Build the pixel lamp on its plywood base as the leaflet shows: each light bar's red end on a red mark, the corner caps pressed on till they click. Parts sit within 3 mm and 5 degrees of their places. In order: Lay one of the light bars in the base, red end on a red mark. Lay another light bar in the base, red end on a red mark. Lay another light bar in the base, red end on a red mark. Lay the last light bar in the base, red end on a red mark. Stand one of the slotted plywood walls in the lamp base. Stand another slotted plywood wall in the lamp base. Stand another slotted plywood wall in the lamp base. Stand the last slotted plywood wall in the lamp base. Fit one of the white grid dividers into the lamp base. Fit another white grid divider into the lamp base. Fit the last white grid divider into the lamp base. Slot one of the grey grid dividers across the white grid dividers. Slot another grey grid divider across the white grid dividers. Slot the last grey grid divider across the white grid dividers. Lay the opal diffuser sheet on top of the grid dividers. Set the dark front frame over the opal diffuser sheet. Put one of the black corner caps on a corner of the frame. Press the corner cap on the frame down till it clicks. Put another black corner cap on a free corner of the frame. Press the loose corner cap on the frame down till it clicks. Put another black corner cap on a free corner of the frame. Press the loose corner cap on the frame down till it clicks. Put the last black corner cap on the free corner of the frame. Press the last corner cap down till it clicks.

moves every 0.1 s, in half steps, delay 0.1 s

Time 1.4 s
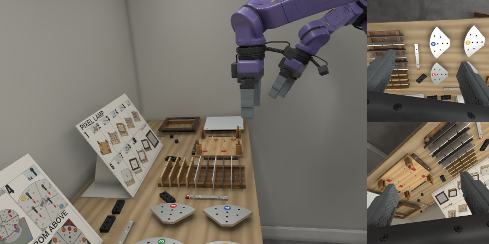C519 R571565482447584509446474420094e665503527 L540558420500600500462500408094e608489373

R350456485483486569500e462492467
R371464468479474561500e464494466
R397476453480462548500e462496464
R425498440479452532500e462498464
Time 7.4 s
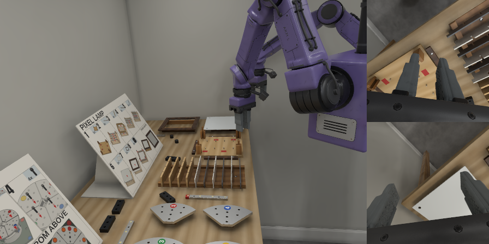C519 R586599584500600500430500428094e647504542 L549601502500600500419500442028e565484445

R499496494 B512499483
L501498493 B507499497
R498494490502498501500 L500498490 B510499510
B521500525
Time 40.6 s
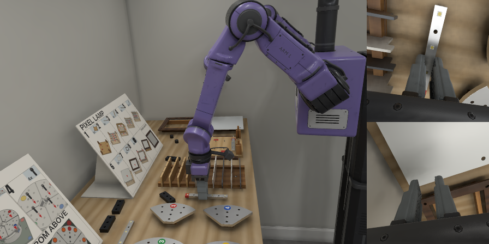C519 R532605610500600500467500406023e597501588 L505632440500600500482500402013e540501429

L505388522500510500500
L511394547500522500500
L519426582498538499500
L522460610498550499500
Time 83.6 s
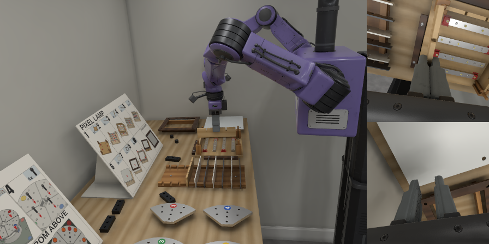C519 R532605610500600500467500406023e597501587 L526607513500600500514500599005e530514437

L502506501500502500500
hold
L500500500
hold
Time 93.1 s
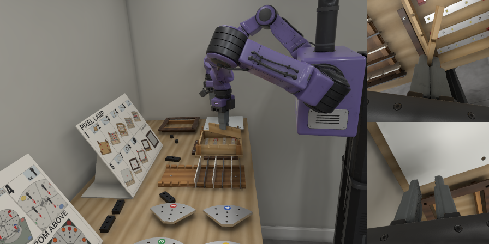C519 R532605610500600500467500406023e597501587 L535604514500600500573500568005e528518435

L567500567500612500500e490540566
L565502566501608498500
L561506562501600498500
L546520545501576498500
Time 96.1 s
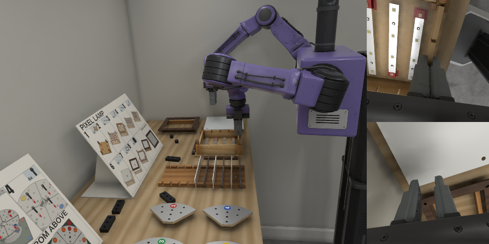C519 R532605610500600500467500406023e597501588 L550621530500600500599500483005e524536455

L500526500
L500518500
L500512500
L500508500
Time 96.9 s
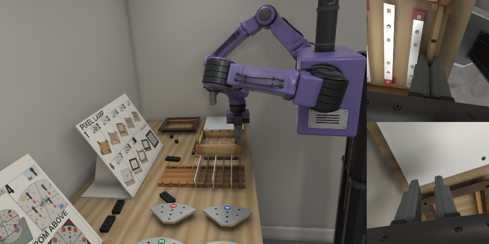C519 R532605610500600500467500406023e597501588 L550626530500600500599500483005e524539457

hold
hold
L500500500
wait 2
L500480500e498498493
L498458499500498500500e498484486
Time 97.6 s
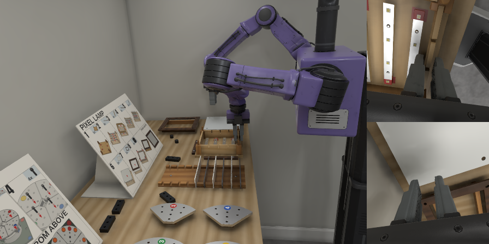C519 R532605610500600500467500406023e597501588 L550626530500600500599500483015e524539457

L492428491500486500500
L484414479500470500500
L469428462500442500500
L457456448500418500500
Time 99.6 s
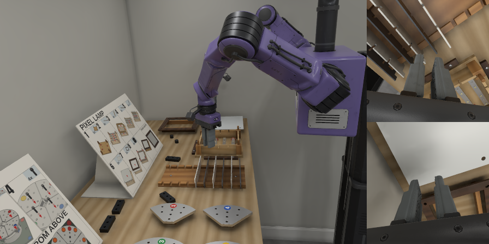C519 R532605610500600500467500406023e596501588 L514611487500600500438500579015e534511419

L448516437498400499500e513490487
L453532447498412499500
L469546462500438500500
L482548478500466500500
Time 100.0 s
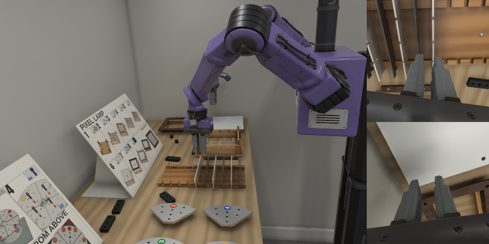C519 R532605610500600500467500406023e597501588 L506613476500600500405500532015e536508416

L493536492
hold
L502506501499500502500
hold
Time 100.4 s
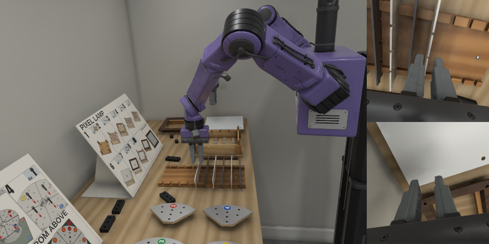C519 R532605610500600500467500406023e597501587 L503620474501600500401500517015e534510418

hold
hold
L498518499
L498534499
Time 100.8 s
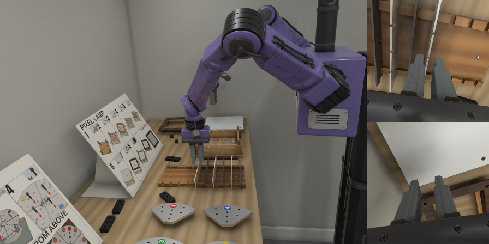C519 R532605610500600500467500406023e597501587 L503620474500600500401500517015e535510418

L498546499
L500542500
L500528500
hold
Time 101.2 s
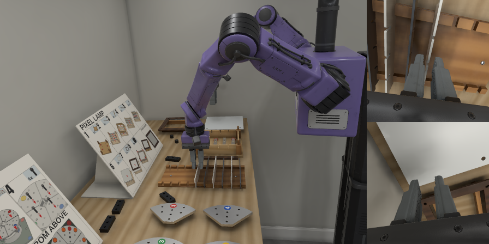C519 R532605610500600500467500406023e597501587 L503626474500600500401500517015e532512421

hold
hold
L500500500500500500485
hold
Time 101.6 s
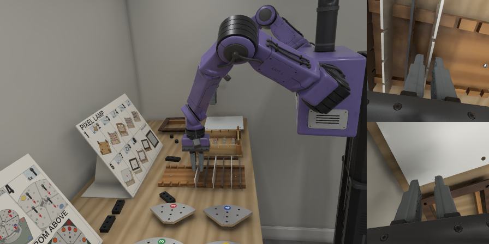C519 R532605610500600500467500406023e597501587 L503627473500600500401500517015e532513421

hold
hold
hold
hold
hold
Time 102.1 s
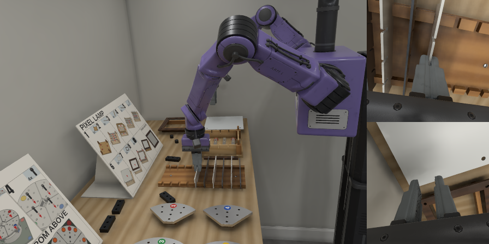C519 R532605610500600500467500406023e597501587 L503627474500600500401500517002e532513421

hold
L501480498
L500456500
L500418500e530468465
L502394507
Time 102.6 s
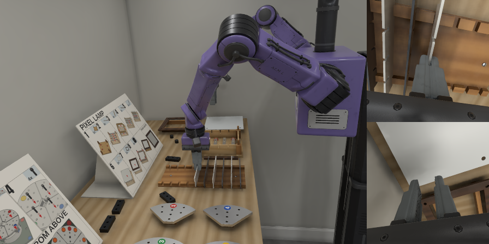C519 R532605610500600500467500406023e597501587 L503625473500600500401500517002e533512420

L511390532
L519404562
L528438599
L535468623
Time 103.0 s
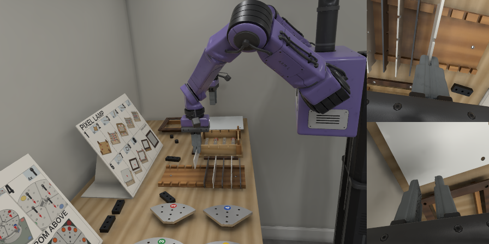C519 R532605610500600500467500406023e597501588 L504608477500600500401500517002e538505418

L537490635e488498604
L539498639e489508606
L539500639
L542502639
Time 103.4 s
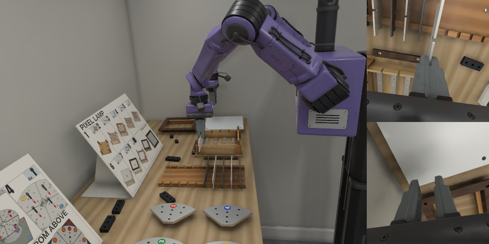C519 R532605610500600500467500406023e597501587 L510604498500600499401500517002e538503434

L541502641
L540504638
L535520626
L530540606
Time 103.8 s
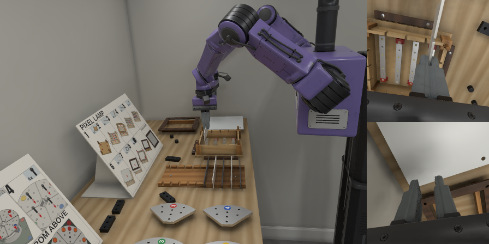C519 R532605610500600500467500406023e597501587 L516604521500600499401500517002e538506453

L519556569503500500500
L508556538e491540539
L501540511
L499522502
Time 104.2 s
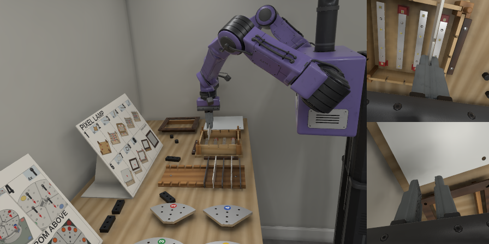C519 R532605610500600500467500406023e597501587 L520611535500600499402500517002e539513466

hold
hold
hold
L499502502
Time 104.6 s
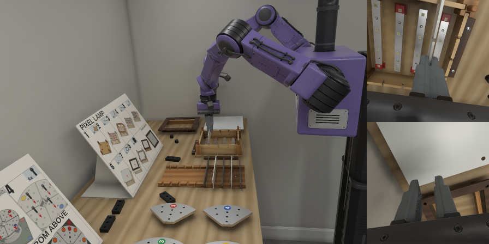C519 R532605610500600500467500406023e596501588 L520614535500600500402500517002e538515466

L499506504
L500510503
L500516503
L500522500
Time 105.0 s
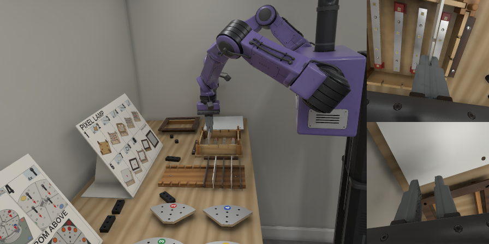C519 R532605610500600500467500406023e596501588 L520615535500600500401500517002e538515467

L500528500
L500528500
L500526500
L500520500
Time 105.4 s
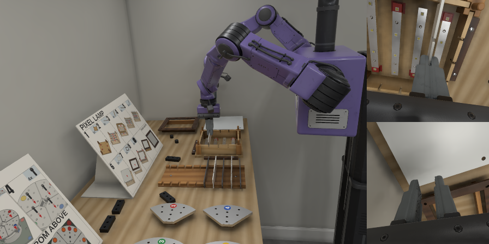C519 R532605610500600500467500406023e596501588 L520619536500600500401500517002e538517468

L501514498
L500510500
L500510500
L500514500
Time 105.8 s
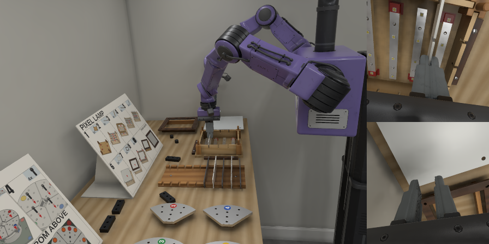C519 R532605610500600500467500406023e596501588 L520622536500600500401500517002e537519469

L500516500
L500516500
L500512500
hold
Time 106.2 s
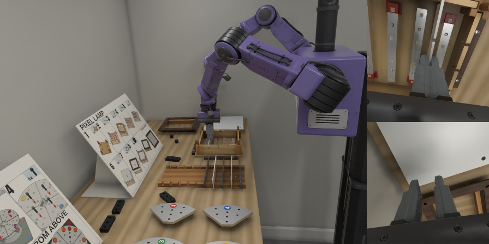C519 R532605610500600500467500406023e596501588 L520624536500600500401500517002e537520470

hold
hold
L500500500500498500510
hold
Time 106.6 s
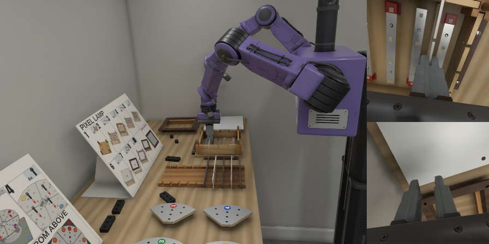C519 R532605610500600500467500406023e596501588 L520625536500600500401500517002e537521470

hold
hold
L500480497
L499456494
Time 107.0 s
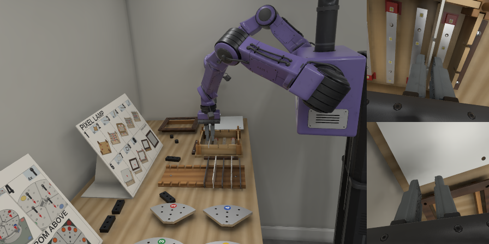C519 R532605610500600500467500406023e596501588 L520625536500600500401500516012e537521470

L500426477
L499414453500500500505e506438438
L499430415e501434413
L496458381e498442398
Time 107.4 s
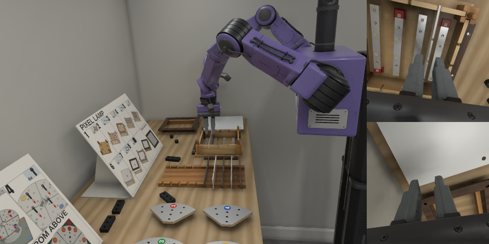C519 R532605610500600500467500406023e596501588 L520614532500600500401500516017e538514465

L495484360e497450389
L494496351e499458386
L495500350498502499500e503464384
L495502350e510472382
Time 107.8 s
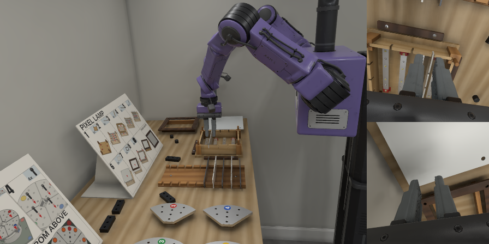C519 R532605610500600500467500406023e597501588 L519611510500600501401500516017e538505448

L497502348e517478380
L497504351e521486381
L498516359e520494393
L500532376e512504412
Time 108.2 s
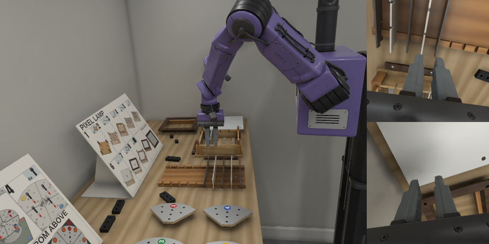C519 R532605610500600500467500406023e597501588 L518611485500600501401500517017e540501428

L499546412
L500552449
L499540479
hold
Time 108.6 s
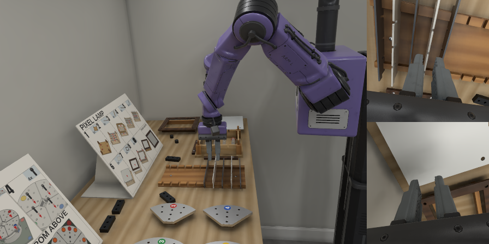C519 R532605610500600500467500406023e596501588 L518618471500600501401500517017e541502417

hold
hold
hold
L500518500
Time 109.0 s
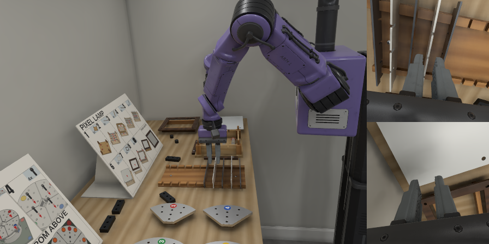C519 R532605610500600500467500406023e596501588 L518619471500600500401500517017e540503418

L500536500
L500548500
L500544500
L500528500
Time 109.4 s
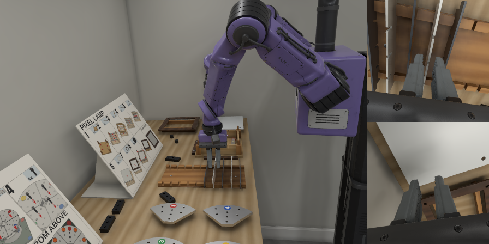C519 R532605610500600500467500406023e596501588 L518625471500600500401500517017e538505421

hold
hold
hold
L500500500500500500483
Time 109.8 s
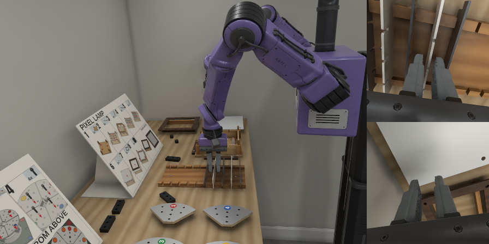C519 R532605610500600500467500406023e596501588 L518627471500600500401500517017e536506423

hold
hold
hold
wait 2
L500480500
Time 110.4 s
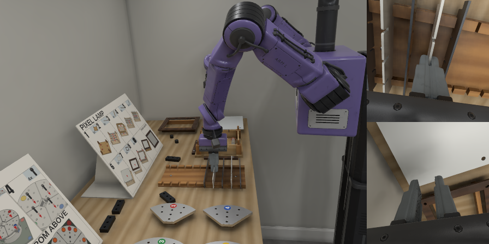C519 R532605610500600500467500406023e596501588 L518627471500600500401500517002e536506423

L500456500
L502420501e540470453
L503396505e551464446
L509390530500500500500e546464468
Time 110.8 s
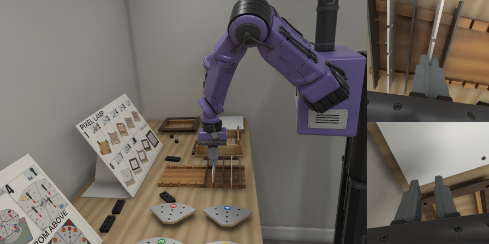C519 R532605610500600500467500406023e596501588 L518620471500600500401500517002e539503420

L514402563
L518436599
L522468626
L526490639
